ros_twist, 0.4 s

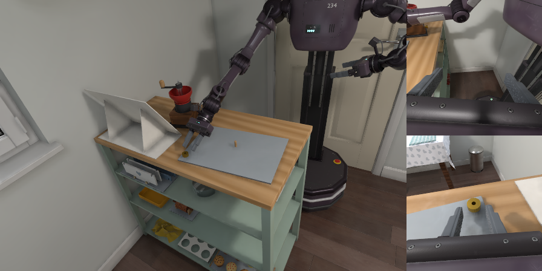R 752 -420 921, 83 -21 -52, -24 -97 0, 40. L 288 104 1088, -31 -88 -36, -95 33 0, 110. Base. Camera 1443 98 1574, -69 -44 -58, -44 89 -15

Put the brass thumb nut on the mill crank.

right_twist: {linear: {x: 0.061, y: -0.015, z: -0.035}, angular: {x: 0.01, y: -0.02, z: 0.00}}
right_gripper: {position: 0.040}
left_twist: {linear: {x: 0.001, y: 0.000, z: 0.000}, angular: {x: 0.00, y: 0.00, z: 0.00}}
left_gripper: {position: 0.110}
cmd_vel: {linear: {x: 0.000, y: 0.000}, angular: {z: 0.000}}
